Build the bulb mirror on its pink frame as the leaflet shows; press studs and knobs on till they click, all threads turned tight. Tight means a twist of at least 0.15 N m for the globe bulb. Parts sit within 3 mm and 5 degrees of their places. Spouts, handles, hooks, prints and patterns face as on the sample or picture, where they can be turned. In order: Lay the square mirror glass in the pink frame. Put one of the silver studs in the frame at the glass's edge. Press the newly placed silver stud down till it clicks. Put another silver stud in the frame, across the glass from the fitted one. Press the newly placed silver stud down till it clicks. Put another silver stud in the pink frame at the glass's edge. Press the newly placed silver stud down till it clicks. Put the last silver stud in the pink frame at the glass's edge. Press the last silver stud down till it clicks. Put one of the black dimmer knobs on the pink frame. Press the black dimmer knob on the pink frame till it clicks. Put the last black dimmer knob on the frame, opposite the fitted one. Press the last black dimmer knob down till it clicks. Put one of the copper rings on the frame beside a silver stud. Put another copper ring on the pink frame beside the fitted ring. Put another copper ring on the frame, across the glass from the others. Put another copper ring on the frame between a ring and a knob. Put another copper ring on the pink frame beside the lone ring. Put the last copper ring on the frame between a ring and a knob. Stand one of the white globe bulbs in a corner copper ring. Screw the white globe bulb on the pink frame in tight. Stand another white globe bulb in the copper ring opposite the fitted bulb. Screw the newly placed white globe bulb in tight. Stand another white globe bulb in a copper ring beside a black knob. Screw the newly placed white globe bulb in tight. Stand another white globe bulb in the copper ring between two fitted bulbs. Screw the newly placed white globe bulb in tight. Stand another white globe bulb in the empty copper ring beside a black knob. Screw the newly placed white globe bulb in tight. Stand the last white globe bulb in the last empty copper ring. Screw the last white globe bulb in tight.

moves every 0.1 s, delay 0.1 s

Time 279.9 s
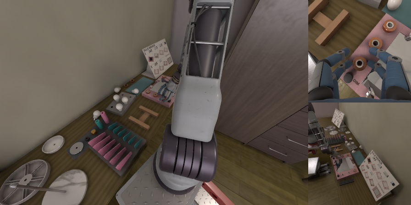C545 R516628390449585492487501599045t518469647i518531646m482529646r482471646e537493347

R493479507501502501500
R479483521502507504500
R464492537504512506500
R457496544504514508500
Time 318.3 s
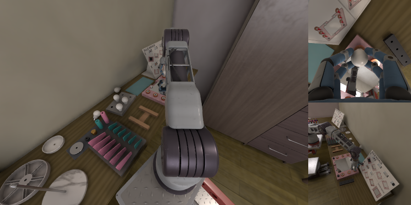C545 R525622468501600500599499484024t519479645i518520646m482519646r482481645e523535376

R499499501500556500500
R499499501500556500500
R499499501500556500500
R500500501500556500500
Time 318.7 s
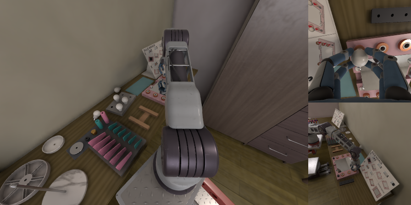C545 R525622468501600499562499422024t519480645i518520646m482519646r482481645e523535376

R500499501500552499500
R500499501500533499500
R500499500501512500500
hold
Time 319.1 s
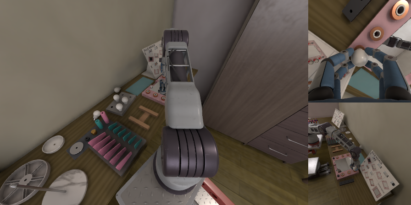C545 R525622468501600500516500401024t519479645i518520646m482519646r482481645e523534376

Rt500507498i501490497m501490497r501509497
R500499501t500504499i500494498m500495498r500505498
Rt500501500i500498500m500498500r500502500
R500499500500499500500t500499500i500499500m500499500r500499500
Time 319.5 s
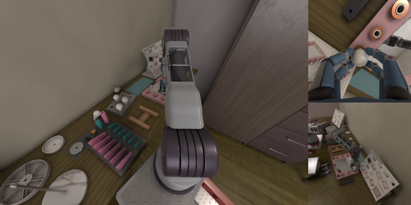C545 R525622468501600500517500401026t519479646i518521646m482520646r482480645e523534376

R500500500500498500500i500500499m500500499
R500500500500494500500t500499500i500500499m500500499r500499500
R500500500500475500500t500499500i500501500m500501500
R500500500500455500500t500497500i500502500m500503500r500497500
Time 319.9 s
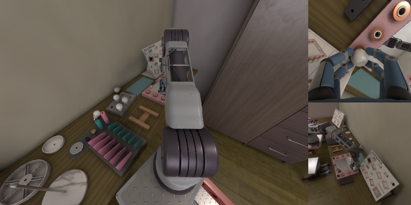C545 R525622468501600500534500406029t519478646i518523646m482521646r482478646e523534376

R500500500500446500500t500496500i500502500m500503500
R500500500500445500500t500498500i500502500m500503500
R500500500500444500500i500501500
R500500500500444500500i500502500m500502500r500499500
